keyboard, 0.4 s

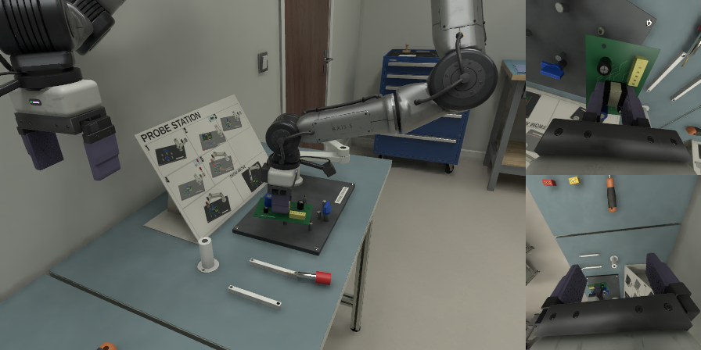R -256 177 421, 0 100 0, -93 0 37, 94. L 27 419 697, -6 100 3, -23 2 -97, 29. Base. Camera 523, -2 44 90, 100 4 0

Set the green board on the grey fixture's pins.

L> d22 r7 w28 q27 l2 x28
